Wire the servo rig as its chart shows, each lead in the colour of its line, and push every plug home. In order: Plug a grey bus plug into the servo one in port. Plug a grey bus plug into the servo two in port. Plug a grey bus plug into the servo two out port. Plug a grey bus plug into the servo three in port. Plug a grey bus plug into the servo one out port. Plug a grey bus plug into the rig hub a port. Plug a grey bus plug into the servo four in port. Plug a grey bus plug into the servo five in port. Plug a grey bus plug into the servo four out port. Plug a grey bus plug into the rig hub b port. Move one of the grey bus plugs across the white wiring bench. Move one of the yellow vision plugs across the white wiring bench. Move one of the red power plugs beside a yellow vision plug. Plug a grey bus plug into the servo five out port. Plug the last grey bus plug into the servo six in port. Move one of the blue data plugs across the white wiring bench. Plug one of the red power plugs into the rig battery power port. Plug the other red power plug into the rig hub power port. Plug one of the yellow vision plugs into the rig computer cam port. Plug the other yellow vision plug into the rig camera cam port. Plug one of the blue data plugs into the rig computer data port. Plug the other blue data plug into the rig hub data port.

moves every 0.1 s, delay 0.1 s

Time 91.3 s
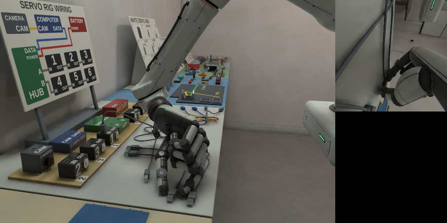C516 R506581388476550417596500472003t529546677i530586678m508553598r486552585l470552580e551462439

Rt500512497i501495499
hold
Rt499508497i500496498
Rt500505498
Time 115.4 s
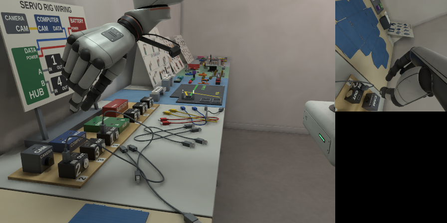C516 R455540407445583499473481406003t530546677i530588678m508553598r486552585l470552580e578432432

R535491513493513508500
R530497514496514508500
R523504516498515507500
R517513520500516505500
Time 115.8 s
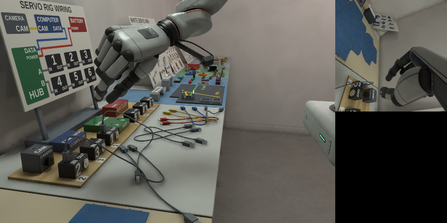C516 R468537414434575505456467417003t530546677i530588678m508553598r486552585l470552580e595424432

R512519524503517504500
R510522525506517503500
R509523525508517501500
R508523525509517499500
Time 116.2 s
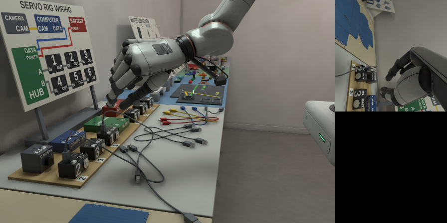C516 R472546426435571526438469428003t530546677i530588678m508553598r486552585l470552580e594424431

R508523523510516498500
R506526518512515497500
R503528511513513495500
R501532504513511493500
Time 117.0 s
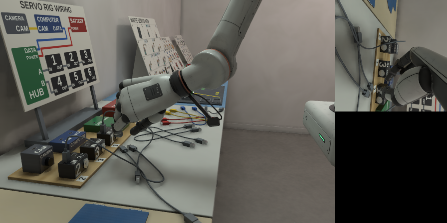C516 R474568436459565565415499448003t530546677i530588678m508553598r486552585l470552580e578433421

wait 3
Ri500498500
hold
R501499501
hold
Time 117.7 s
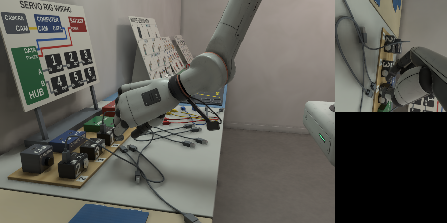C516 R475569435460564565415500448002t530546677i530586678m508553598r486552585l470552580e577433421

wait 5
Rt500505501i500495500
hold
Rt500504500i500495500
Ri500498500
hold
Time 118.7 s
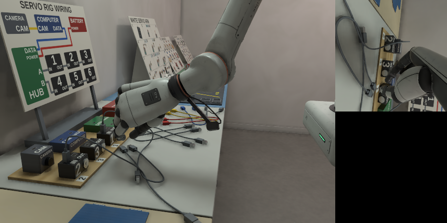C516 R475569435460564565415500448000t530551677i530580678m508553598r486552585l470552580e577433421

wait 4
R498504505504500502500
R496509509508500505500
R495512510509500506500
R495511510509500505500
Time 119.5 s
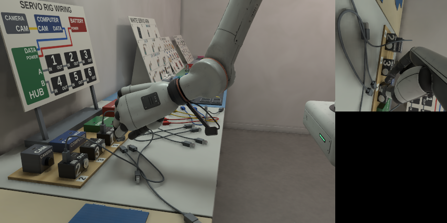C516 R473571438457558570415499448000t530551677i530580678m508553598r486552585l470552580e571438420

R497513507506500504500
R500513504503500502500
R501508502502500501500
hold
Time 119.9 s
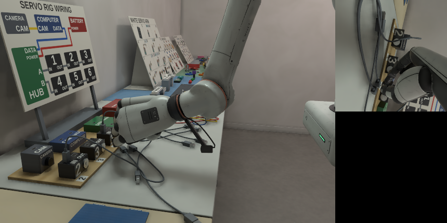C516 R471576441455550574415500448000t530551677i530580678m508553598r486552585l470552580e565444419

hold
hold
R501500501
R501501501
R501502501
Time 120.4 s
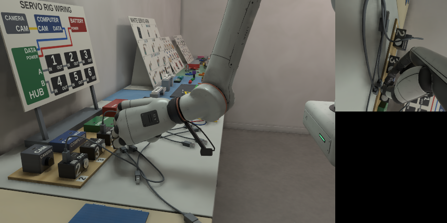C516 R471577441455550574415500448000t530551677i530580678m508553598r486552585l470552580e565444419

R501502500
R501502500
R502502500
R502503501t501501500
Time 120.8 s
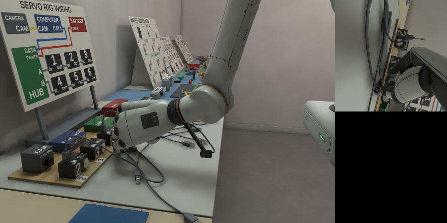C516 R471578440455550574415500448000t528551677i530580678m508553598r486552585l470552580e564445418

R501498501t501502500
Rt501502500
Rt501502500
Rt501499500
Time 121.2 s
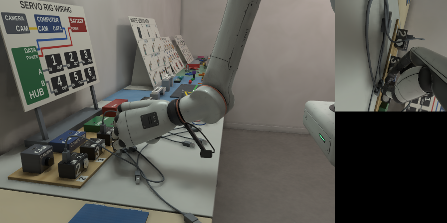C516 R471578440455550574415500448000t528553677i530580678m508553598r486552585l470552580e564445418

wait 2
R502500501t500498500
R502500500t500498500
R502500496
R502500492
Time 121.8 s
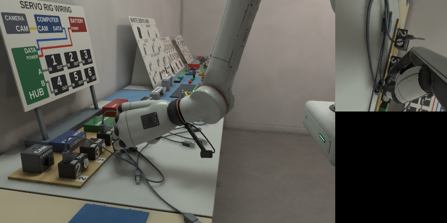C516 R471578440455550574415500448000t528550677i530580678m508553598r486552585l470552580e564445418

R502499490t501500501
R502499489t501502500
R502499490t501503500
R502499490t502502500
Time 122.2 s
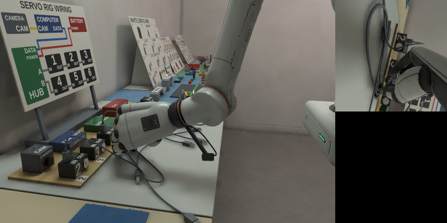C516 R472578436455550574415500448000t528550677i530580678m508553598r486552585l470552580e564445415

R502499490t501500500
R502499490t501499500
hold
hold
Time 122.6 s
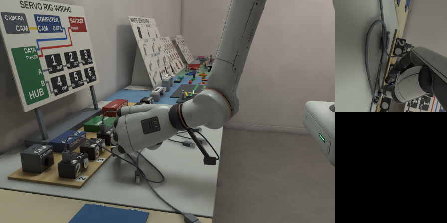C516 R472578431455550574415500448000t529551677i530580678m508553598r486552585l470552580e565445412

R501499501
hold
Rt501497500i500502500
hold
Rt500497500i500502500
Rt500497500i500502500
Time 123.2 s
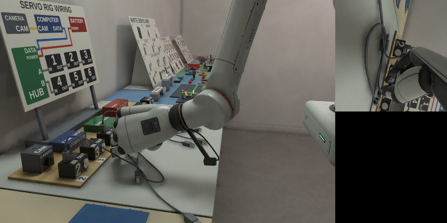C516 R472578431455550574415500448000t530548677i530582678m508553598r486552585l470552580e565445413

Ri500502500
Ri500502500
Ri500503501
hold
Ri500501500
Ri500501500
hold
Ri500500499
Ri500499500
Rt500505500i500498500
Ri500498500
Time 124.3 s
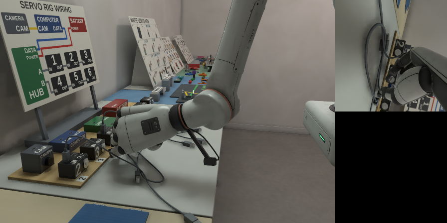C516 R472578431455550574415500448002t530546677i530586678m508553598r486552585l470552580e565445413

Ri500498500
Ri500498500
Ri500498500
Ri500498500
Ri500498500
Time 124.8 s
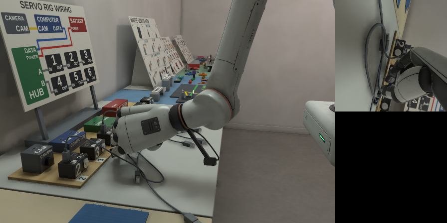C516 R472578431455550574415500448000t530551677i530581678m508553598r486552585l470552580e565445413

hold
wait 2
R505499508
R508499514
R507503512
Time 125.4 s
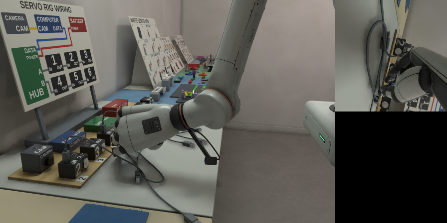C516 R474578434455550574415500448000t530551677i530581678m508553598r486552585l470552580e565445414

R503506506
R502505502
hold
hold
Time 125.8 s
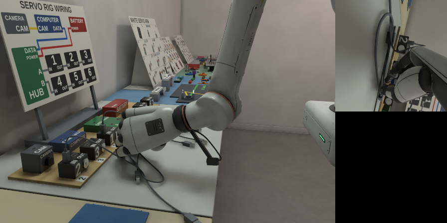C516 R475580435455550574415500448000t530551677i530581678m508553598r486552585l470552580e564446415

R501499501t499514496i500493497
hold
Rt500512497i500493498
Rt500506498i500493497
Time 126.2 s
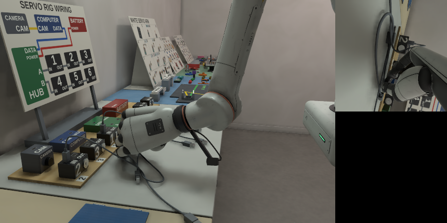C516 R474580436455550574415500448000t529560675i530577676m508553598r486552585l470552580e564446415

hold
Ri499493497
hold
hold
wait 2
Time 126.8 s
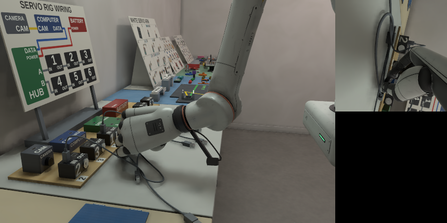C516 R474580435455550574415500448000t529560675i530576676m508553598r486552585l470552580e564446415

R501498499
R502498494
R502498489
R502499487
R503499487
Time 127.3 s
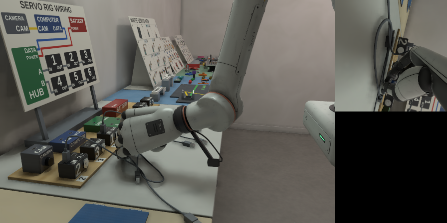C516 R475580432455550574415500448000t529560675i530577676m508553598r486552585l470552580e564446412

R502499492
hold
hold
hold
